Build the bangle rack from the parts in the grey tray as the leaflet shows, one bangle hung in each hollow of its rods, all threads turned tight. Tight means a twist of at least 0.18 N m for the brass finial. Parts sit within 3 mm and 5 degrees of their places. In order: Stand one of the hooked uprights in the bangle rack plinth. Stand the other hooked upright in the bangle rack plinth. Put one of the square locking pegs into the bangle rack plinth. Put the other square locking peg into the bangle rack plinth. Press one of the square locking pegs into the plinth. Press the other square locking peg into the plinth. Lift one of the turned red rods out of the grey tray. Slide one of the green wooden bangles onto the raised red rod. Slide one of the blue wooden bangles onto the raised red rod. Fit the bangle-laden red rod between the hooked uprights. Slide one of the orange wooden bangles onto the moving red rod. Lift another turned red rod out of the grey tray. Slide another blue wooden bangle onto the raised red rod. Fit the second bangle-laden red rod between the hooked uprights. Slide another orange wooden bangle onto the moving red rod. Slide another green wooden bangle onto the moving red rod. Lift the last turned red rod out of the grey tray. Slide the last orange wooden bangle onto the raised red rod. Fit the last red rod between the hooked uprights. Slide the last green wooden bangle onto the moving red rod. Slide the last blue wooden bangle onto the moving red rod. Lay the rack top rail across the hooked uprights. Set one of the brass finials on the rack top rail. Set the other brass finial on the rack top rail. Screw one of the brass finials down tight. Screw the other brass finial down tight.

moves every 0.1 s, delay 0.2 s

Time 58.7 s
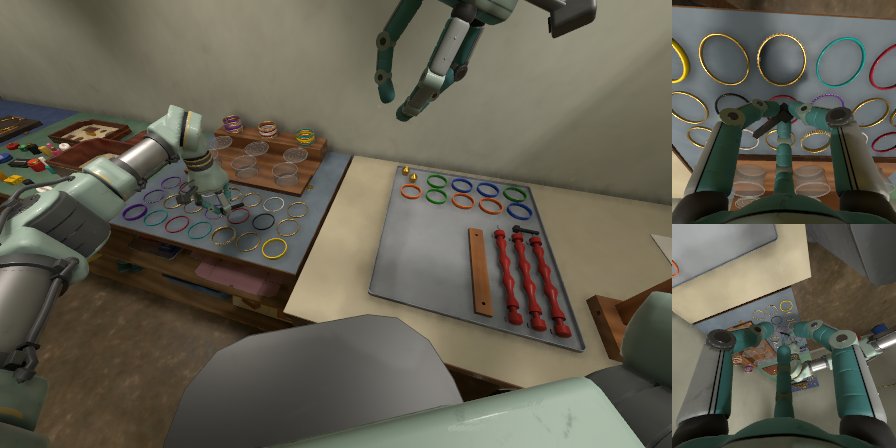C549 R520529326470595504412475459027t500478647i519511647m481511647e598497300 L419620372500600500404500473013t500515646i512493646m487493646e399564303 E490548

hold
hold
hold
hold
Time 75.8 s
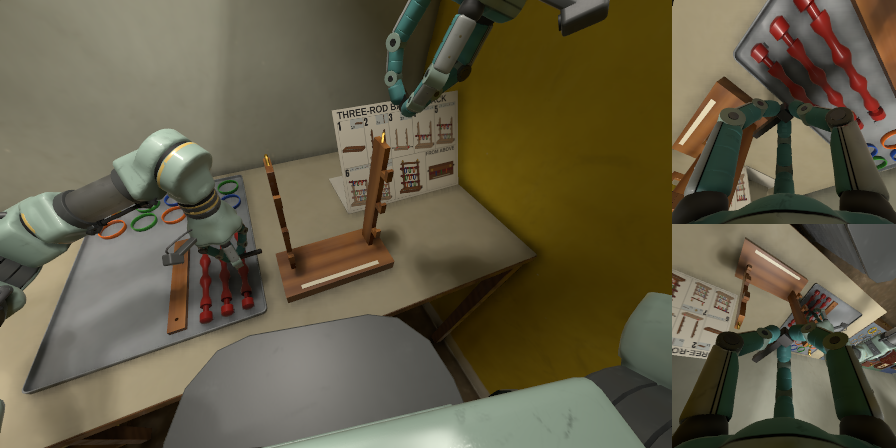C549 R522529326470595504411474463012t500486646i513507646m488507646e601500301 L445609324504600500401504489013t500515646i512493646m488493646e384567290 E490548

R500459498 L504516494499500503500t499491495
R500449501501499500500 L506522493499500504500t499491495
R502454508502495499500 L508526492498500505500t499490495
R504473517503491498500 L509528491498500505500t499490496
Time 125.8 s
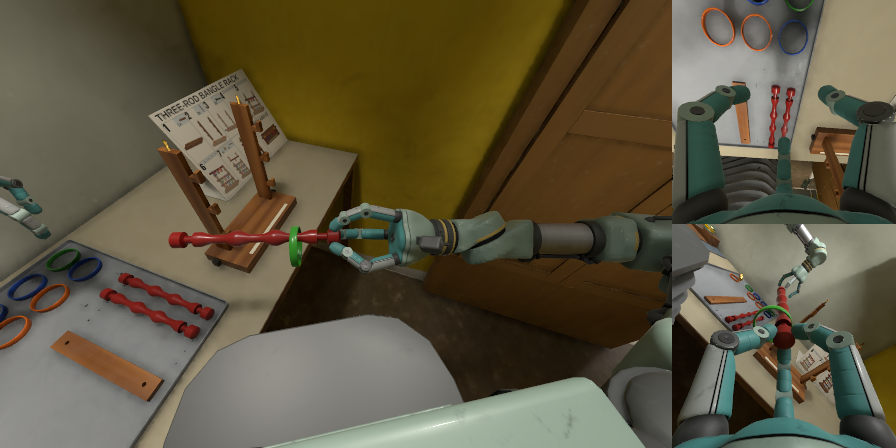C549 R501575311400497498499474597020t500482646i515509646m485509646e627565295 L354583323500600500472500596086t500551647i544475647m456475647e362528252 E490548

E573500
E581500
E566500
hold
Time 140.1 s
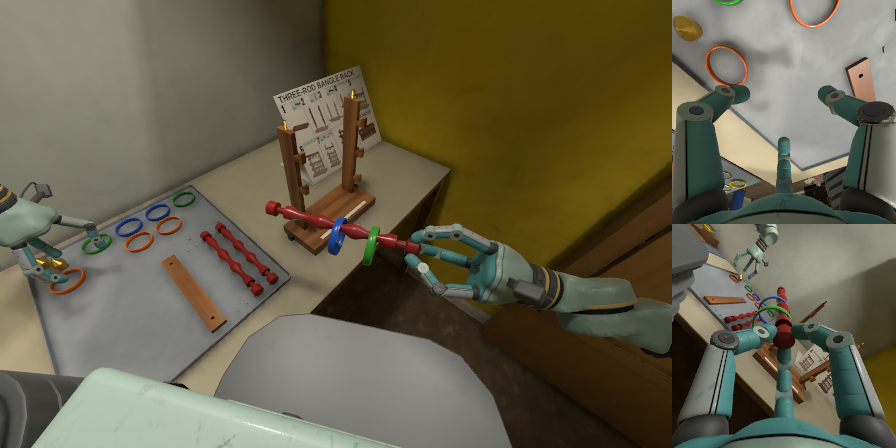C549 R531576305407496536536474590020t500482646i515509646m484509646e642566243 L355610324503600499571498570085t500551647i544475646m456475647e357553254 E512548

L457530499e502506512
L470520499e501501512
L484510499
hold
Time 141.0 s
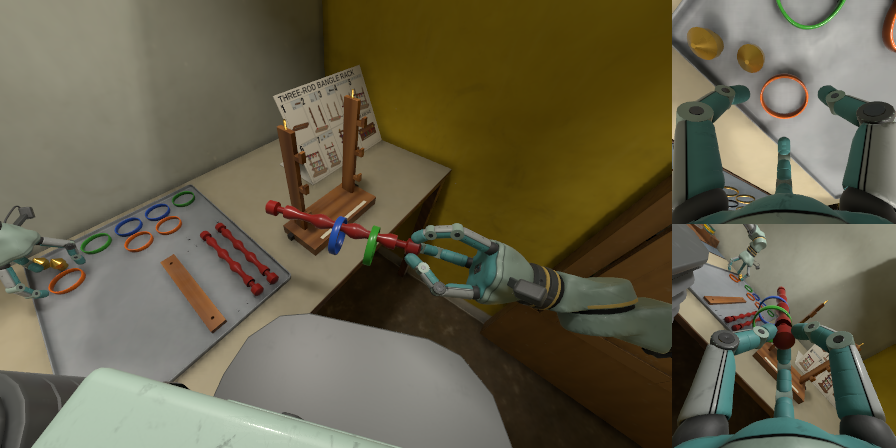C549 R531576305407496536536474590020t500482646i515509646m484509646e642565243 L333624323500600500571500570085t500551647i544475646m456475647e357554258 E512548

L502498499
hold
hold
L501498499
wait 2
L500503499t500495500i495502500m504502500
L500509500
L500515500t500499500i498501500m502501500
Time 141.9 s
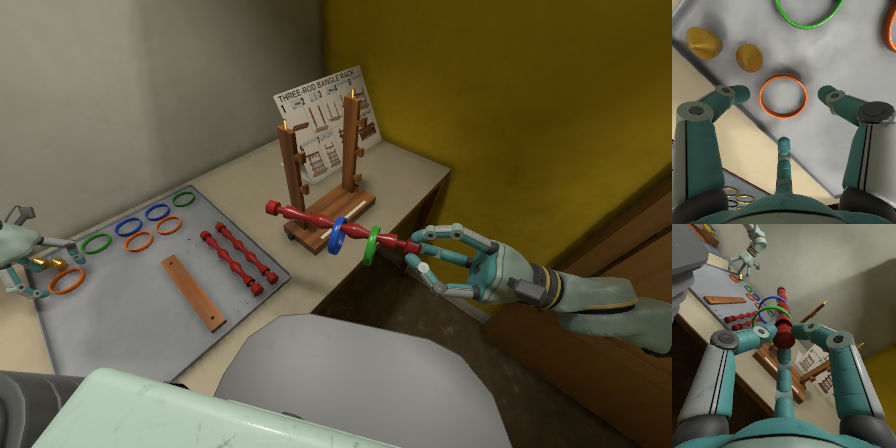C549 R531576305407496536536474590020t500482646i515509646m484509646e642565243 L334624323500600500571500570085t500551647i544475646m456475647e357554258 E512548

L501517500t500495499i493504499m507504499
L501515499500500501500t500498500i498502500m502501500
L500511499t500494499i494504499m506504499
L500505499t500501500i502499500m498499500
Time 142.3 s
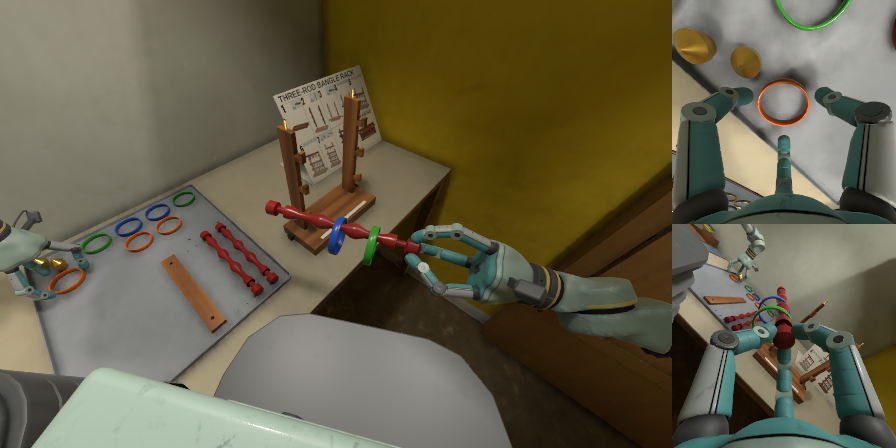C549 R531576305407496536536474590020t500482646i515509646m484509646e642565243 L334629324500600500571500570076t500546647i539477646m460477647e358555259 E512548

hold
L501499499i503498501
hold
hold
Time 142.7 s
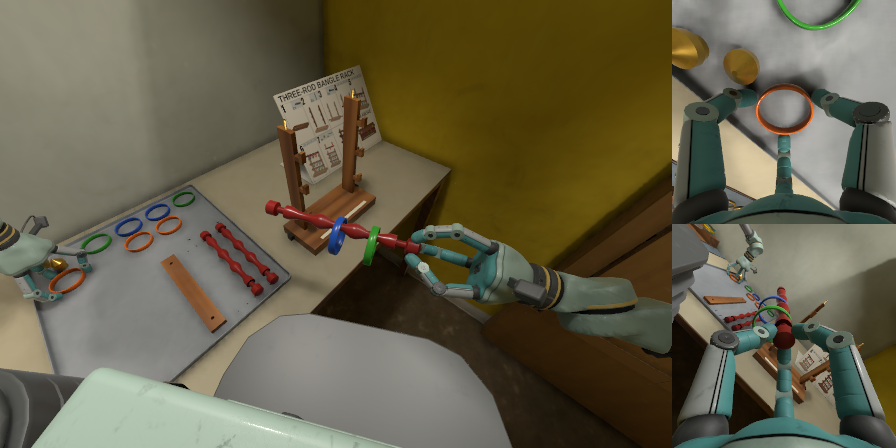C549 R531575305407496536536474590020t500482646i515509646m484509646e642565243 L333633324499600500571500570072t500544646i538478646m462478646e358555260 E512548

Lt500496500i496502500m504502500
Lt500495500
Lt500495500i496502500m504502500
Lt500495500i496503500m504502500
Lt500500501i496503500m504502500
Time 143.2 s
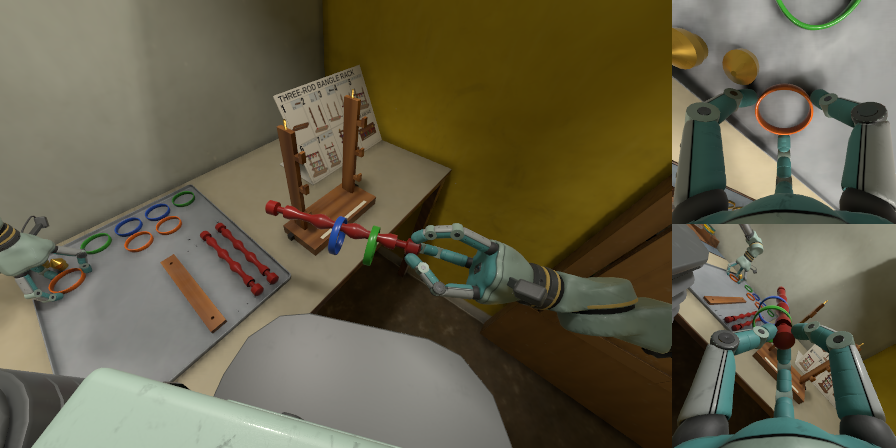C549 R531576305407496536536474590020t500482646i515509646m484509646e642565243 L333633324499600500571500570067t500541646i536479647m464479646e358555260 E512548

Lt500498499i496502499
Lt500494498i492504498m507505498
Lt500490497i488506497m511506497
L501497499t500491498i489506497m511506497
L501491499
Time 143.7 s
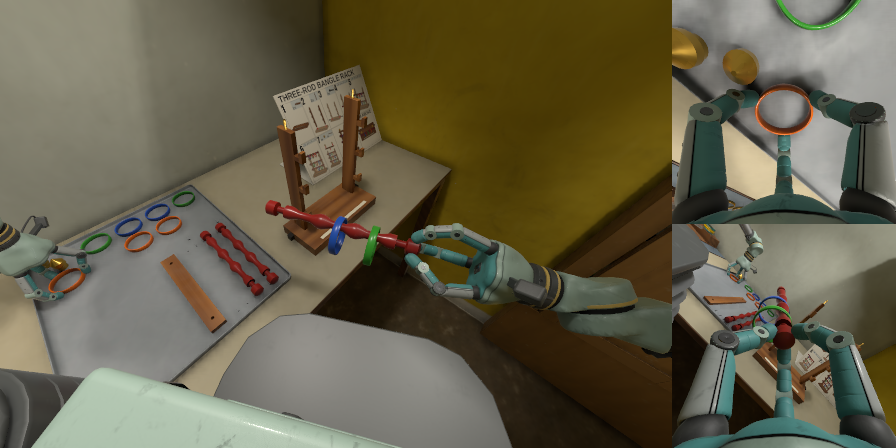C549 R531576305407496536536474590020t500482646i515509646m484509646e642565243 L333633324499600500571500570064t500540646i534480646m465480646e358555260 E512548

L502482499500500499500
L508471500499500497500
L517463501497499494500
L535461503494498487500
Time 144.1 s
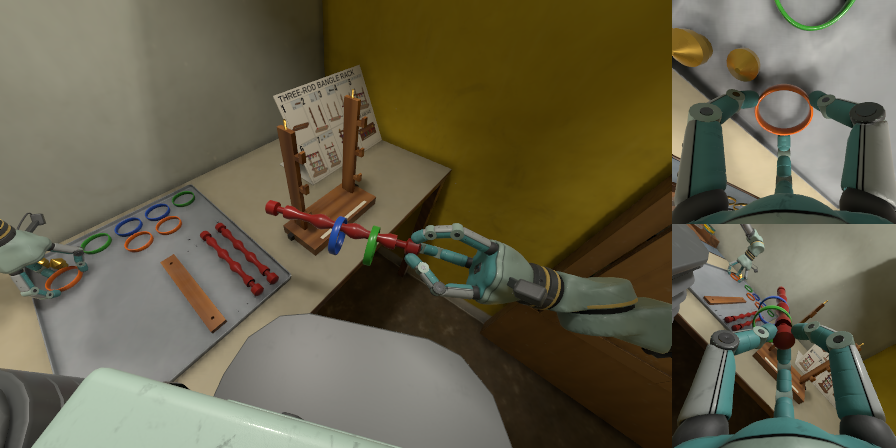C549 R531576305407496536536474590020t500482646i515509646m484509646e642565243 L334629324500600500571500570063t500539646i534480646m466480646e358555259 E512548

L551463505491496481500
R501499500 L564467506489495476500
L570469507489495474500
L572471507488494473500
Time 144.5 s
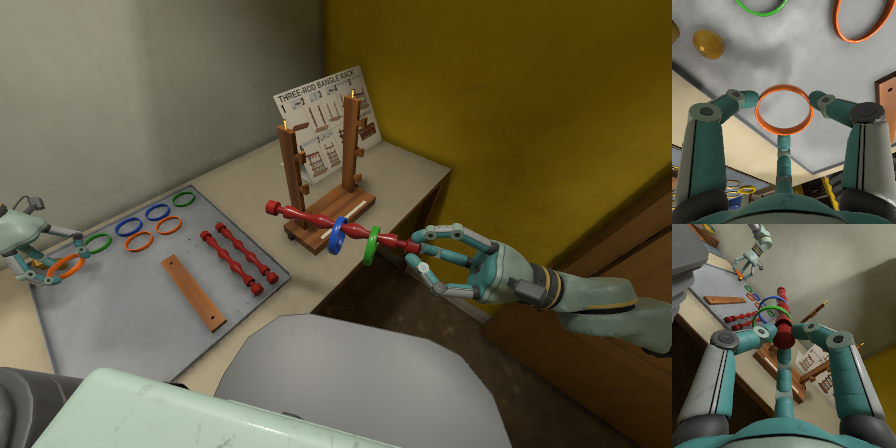C549 R531576305407496536536474590020t500482646i515509646m484509646e642565243 L347617325517598493569494572063t500539646i534480646m466480646e358553261 E512548

L572471507488494472500
L573471507488494472500
L573471506488494472500
L573472506488495472500
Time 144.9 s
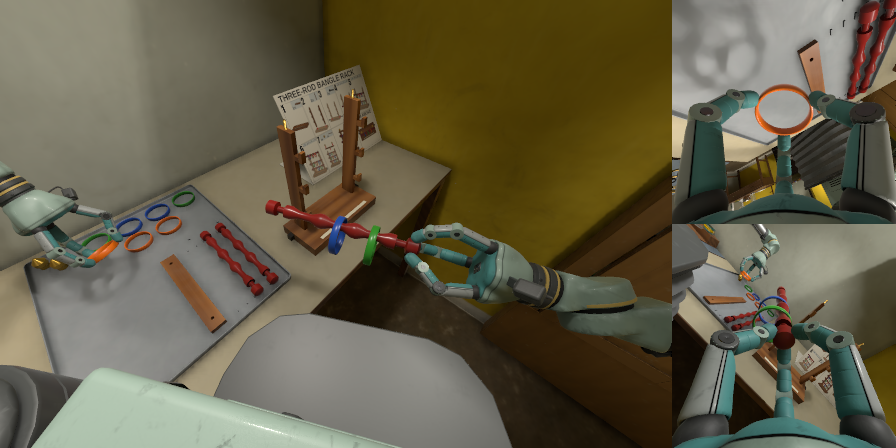C549 R531576305407496536536474590020t500482646i515509646m484509646e642565243 L373606328549585482559483579063t500539646i534480646m466480646e359552268 E512548

L573472506488495472500
L573472507488494473500
L574472507488494473500
Re500501501 L574473506488494472500e505501514
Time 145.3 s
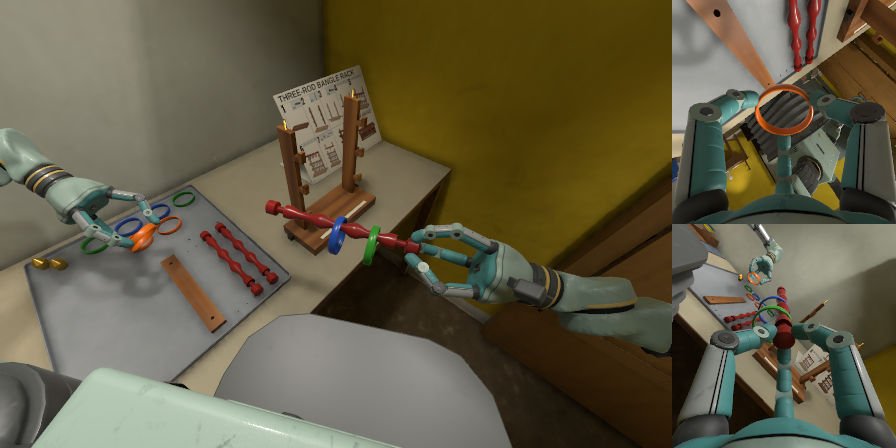C549 R531576305407496536536474590020t500482646i515509646m484509646e642565243 L400596330575561474547477585063t500539646i534480646m466480646e361552274 E512548

L574473506489493472500
L574473506488493472500
L574474506488493473500
L570478503489494476500
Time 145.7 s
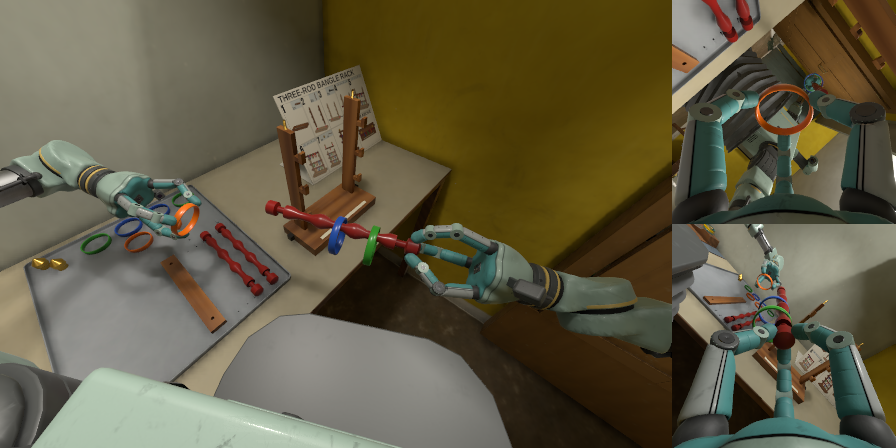C549 R531576305407496536536474590020t500482646i515509646m484509646e642566243 L427585332592529474533477591063t500539646i534480646m466480646e363553279 E512548

L564482500492495481500i490507498m510507498
L549488496495496488500
Rt499516491m519487488 L534493495
L517497496499498498500
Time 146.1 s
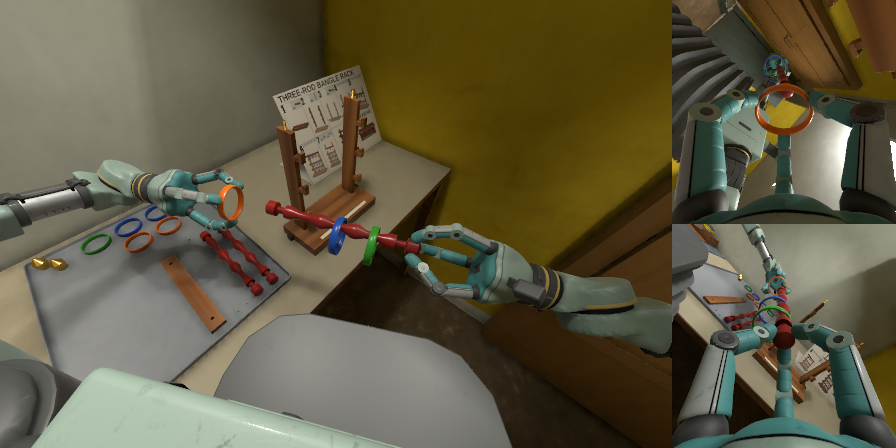C549 R531576305407496536536474590020t500482646i515509646m484509646e642566243 L451577334597499477522481596063t500539646i534480646m465480646e365556285 E512548

L507499497
hold
hold
hold
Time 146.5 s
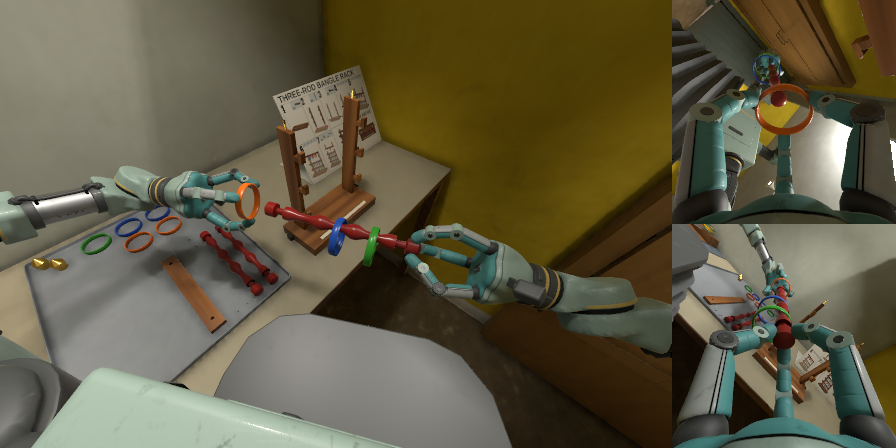C549 R531576305407496536536474590020t500482645i515509646m484509646e642566243 L457576333598495479520482596063t500539646i534480646m465481646e366557287 E512548

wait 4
L500499499
hold
hold
L506499496e502498505
L514499493e503498506
L527499488500500499500e504499508
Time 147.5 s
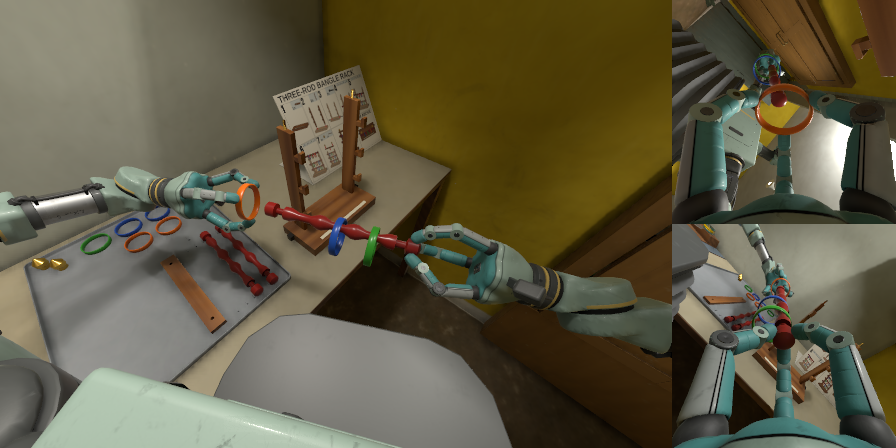C549 R531576305407496536536474590020t500482645i515509646m484509646e642566243 L457576333598495479520482596063t500539646i534480646m465481646e366557287 E512548

L536500484
Rt499516492m520488488 L542501481
L543502481501500500500
L539504483501502501500
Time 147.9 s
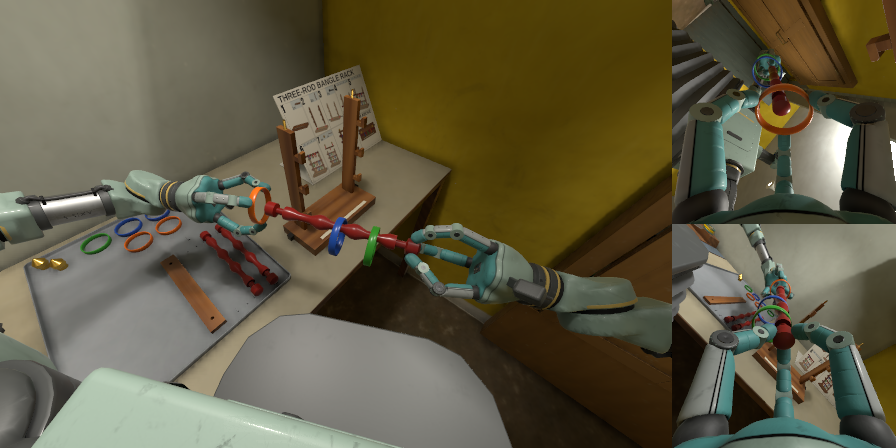C549 R531576305407496536536474590020t500482645i515509646m484509646e642566243 L465577329598494479520482596063t500539646i534480646m465481646e367556289 E512548

L534505486501504502500
L526507490501506503500
L519507493501507504500
L511507496501505503500
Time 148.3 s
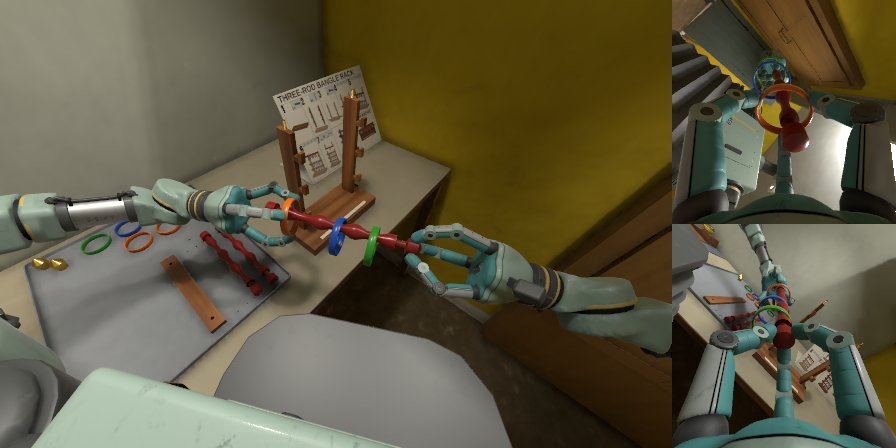C549 R531576305407496536536474590020t500482645i515509646m484509646e642566243 L479578324597495477522481596063t500539646i534480646m465481646e371558294 E512548

L506505497501503502500
L502504498
hold
L500501499
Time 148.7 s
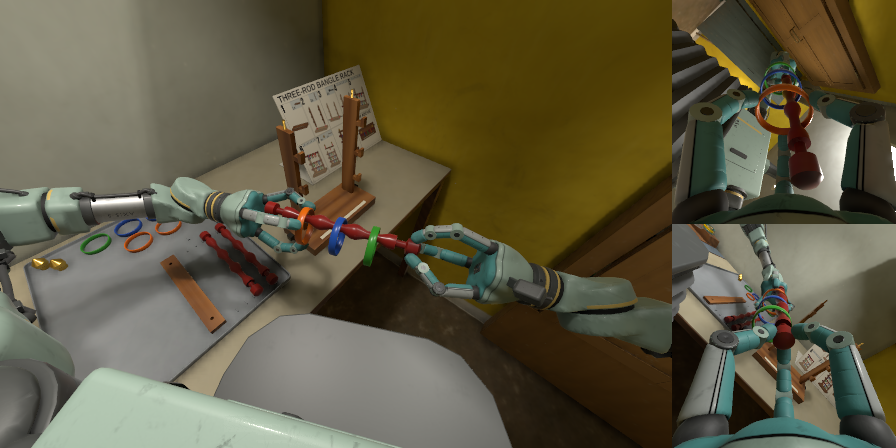C549 R531576305407496536536474590020t500482645i515509646m484509646e642566243 L484581322596499471529481594063t500539646i534480646m465481646e374559299 E512548

hold
hold
hold
Lt500494499i493505498m508504498
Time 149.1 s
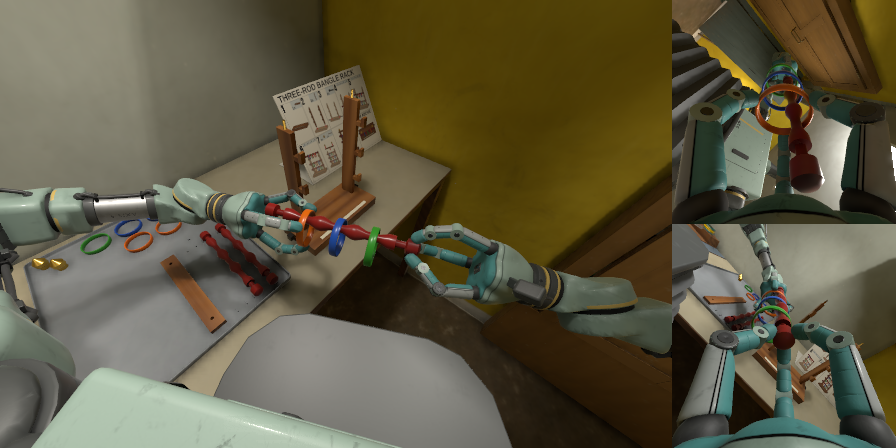C549 R531576305407496536536474590020t500482645i515509646m484509646e642566243 L485582322595499470529481594063t500539646i534480646m465481646e375559300 E512548

Lt500498500i497502500m503502500
Lt500501500i501500500m499500500
Lt500502500i502499500m498499500
Lt500503500i503498500m497498500
Lt500504500i503498500m496498500
Lt500508500i508495500m493495500
L499499499t500507500
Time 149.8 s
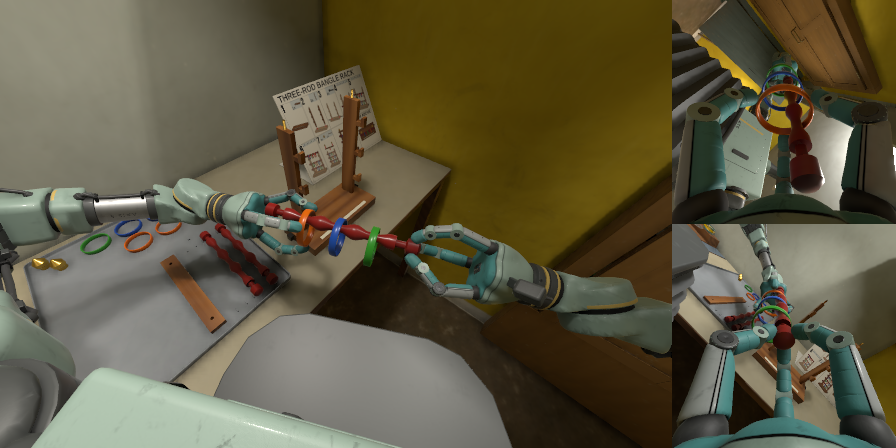C549 R531576305407496536536474590020t500482645i515509646m484509646e642566243 L485582322595499470529481594070t500543646i537479647m463479647e375559300 E512548

L496499500i505497500
L490499503m498499500
L477499507
L463499511e491493488
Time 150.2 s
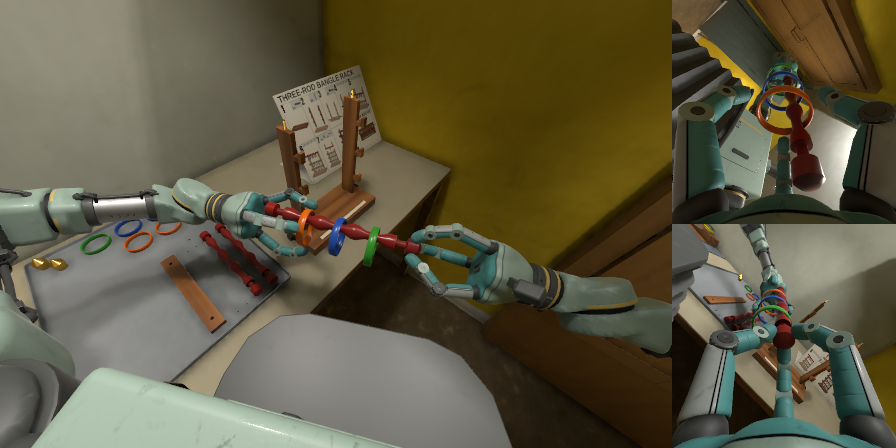C549 R531576305407496536536474590020t500482645i515509646m484509646e642566243 L484582322595499470529481594085t500550646i544475647m457475647e374559300 E512548

L451499515
L445499517
L452499515
L465499510
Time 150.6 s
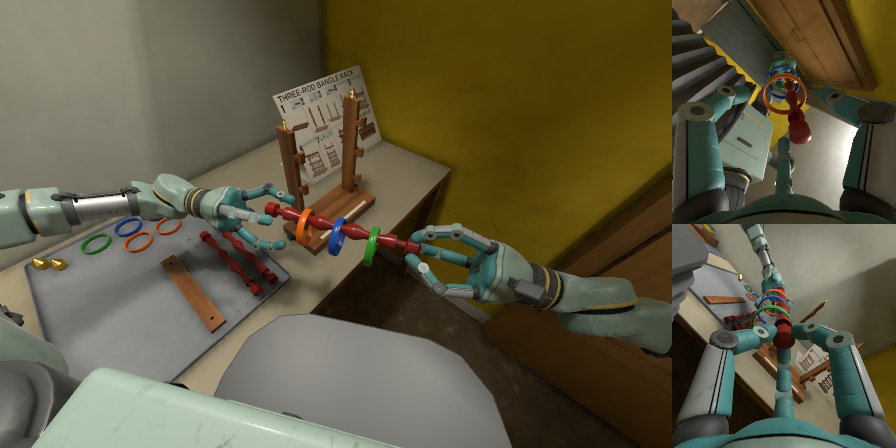C549 R531576305407496536536474590020t500482645i515509646m484509646e642566243 L471582326596499470529481594085t500550646i544475647m456475647e371557295 E512548

Rt499516492i479488486m521489488 L481498505
Rt499516492
Rt499516492
Rt499516492
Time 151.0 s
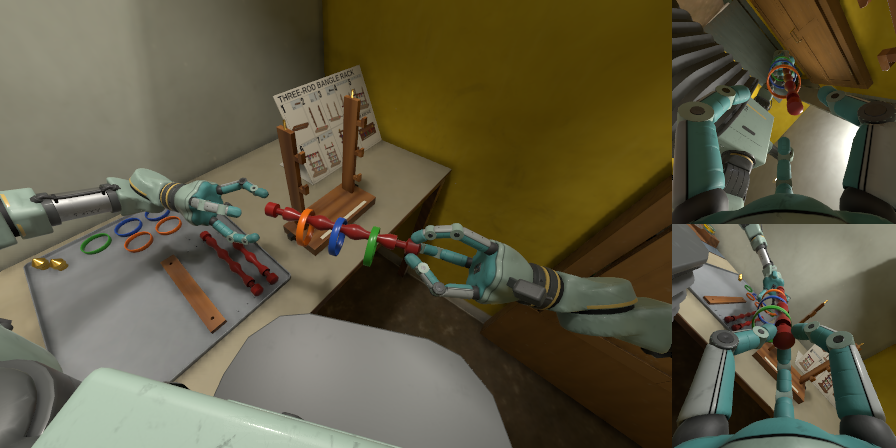C549 R531576305407496536536474590020t500482645i515509646m485509646e642566243 L459582330596499470529481594085t500550646i544475647m456475647e369557291 E512548

Rt499516492m520488488
Rt499516492 B500499501
Rt499516492 B503495511
Rt499516492 B508488528
Rt499516492 B513480546
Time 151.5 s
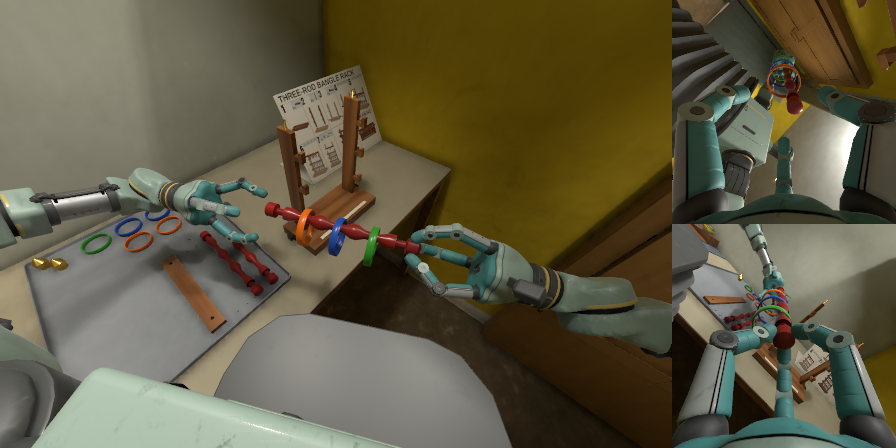C549 R531576305407496536536474590020t500482645i515509646m485509646e642566242 L459582330595499470529481594085t500550646i544475647m456475647e369557291 E512548

Rt499516492 B516475555
Rt499516492 B516475555
Rt499516492 B514480546
Rt499516492 B509488530
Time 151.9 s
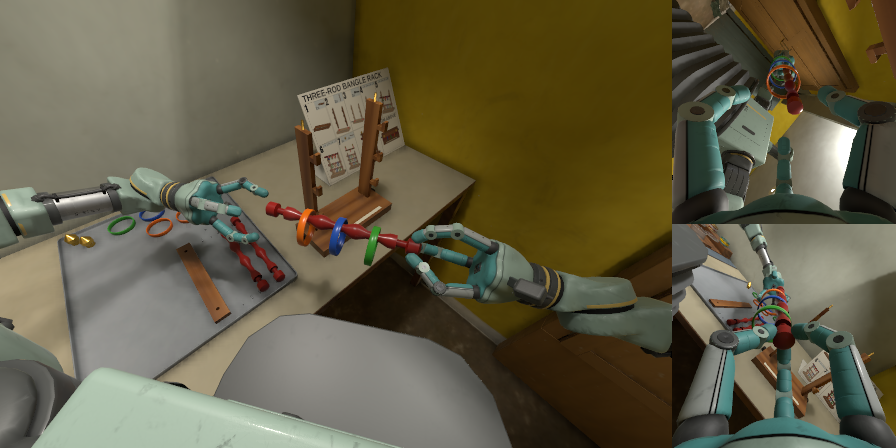C549 R532576305407496536536474590020t500482645i515509646m485509646e641566239 L459582331595499470529481594085t500550646i544475647m456475647e369557294 E512548

Rt499516492 B504494515
Rt499516492 B505494516
R497498497500500500500t499516492 B511489532
Rt499516492 B517483549
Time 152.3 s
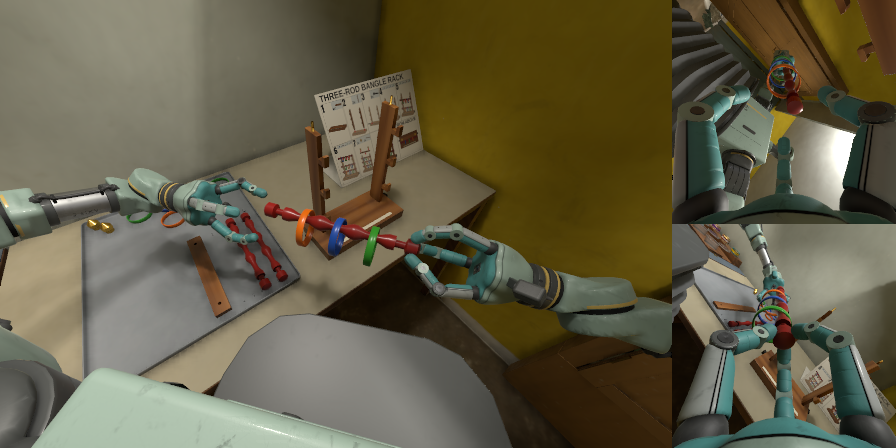C549 R531576305407496536536474590020t500482645i515509646m485509646e642566242 L458582330595499470529481594085t500550646i544475647m456475647e368557291 E512548

Rt499516492 B519480556
Rt499516492 B518480553
Rt499516492 B515485542
Rt499516492 B508492524
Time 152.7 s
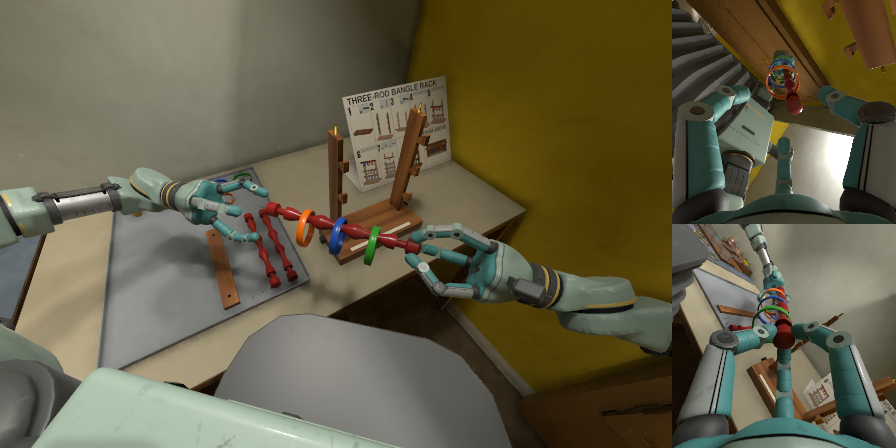C549 R531576305407496536536474590020t500482645i515509646m485509646e641566239 L459582331595500470529481594085t500550646i544475647m456475647e369557293 E512548

Rt499517491i477488485m522487486 B504495513
Rt499517491 B505491520
Rt499516492i479488486m521488487 B510484538
Rt499518491i476487484m524486485 B514478552
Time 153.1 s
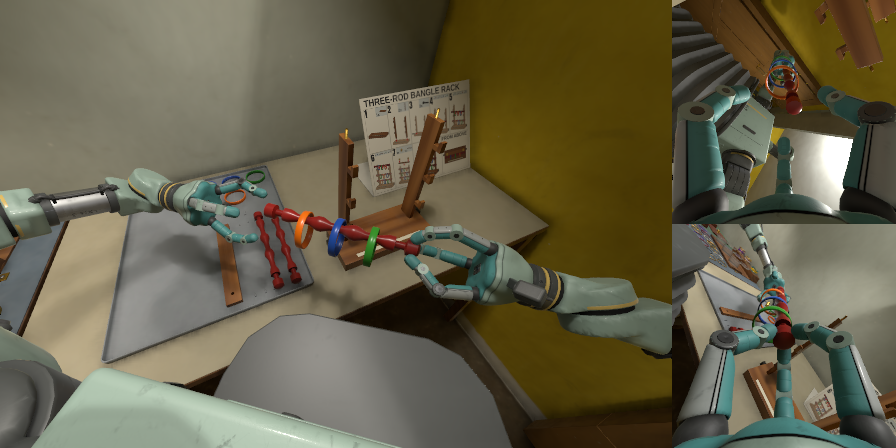C549 R531575304407496536536474590020t500482645i515509646m485509646e642566242 L459582330595499470529481594085t500550646i544475647m456475647e369557291 E512548

Rt499520489i473485481m526485482 B515476556
Rt499523487i471484478m529483479 B514478550
Rt499523487 B510484536
Rt499522487 B505493518
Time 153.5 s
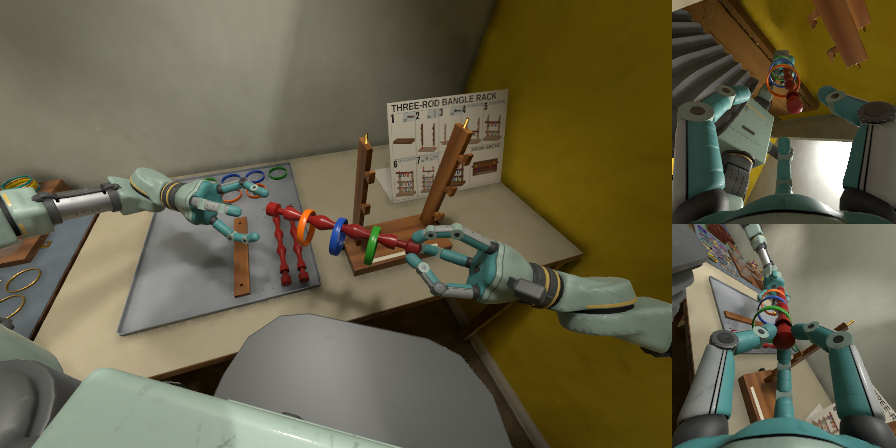C549 R531576305407496536536474590019t500482645i515509646m485509646e640565239 L459582331595500470529481594085t500550646i544475647m456475647e368557294 E512548

Rt499522487 B503495514
Rt499522488 B505489526
Rt499522488 B510481545
Rt499522488 B513477555
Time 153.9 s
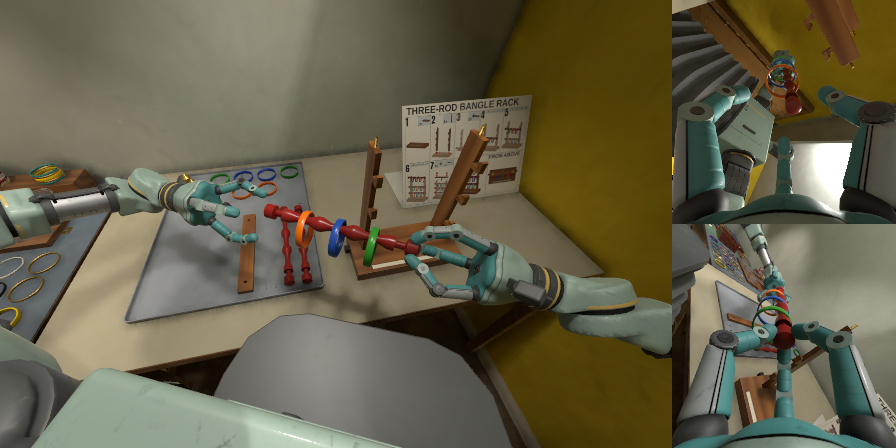C549 R531575305407496536536474590019t500483645i515509646m485509646e642566241 L459582330595499470529481594085t500550646i544475647m456475647e369557292 E512548

Rt499522488 B514476556
Rt499522488 L502499500 B512479547
Rt499522488 B508486532
Rt499522488 B503494515
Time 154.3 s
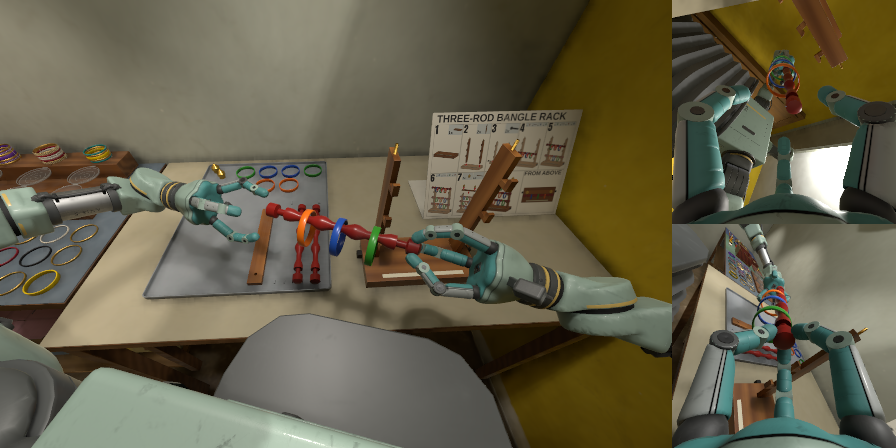C549 R531576305407496536536474590019t500483645i515509646m485509646e640566240 L459582331595500470529481594085t500550646i544475647m456475647e368557294 E512548

Rt499522488 B502494515
Rt499522488 B505486530
Rt499522488 B509477548
Rt499522488 B510473556
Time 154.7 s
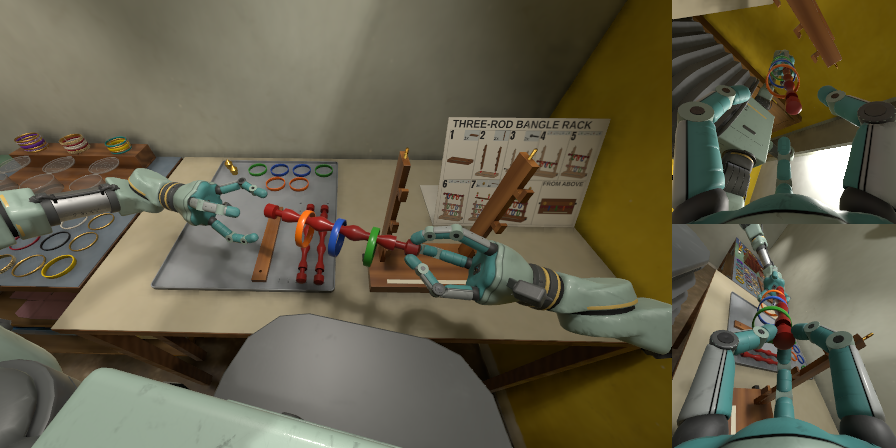C549 R531575305407496536536474590019t500483645i515509646m485509646e643566241 L459582330595499470529481594085t500550646i544475647m456475647e370557293 E512548

Rt499522488 B510474554
Rt499522488 B508479543
Rt499522488 B505488526
Rt499522488
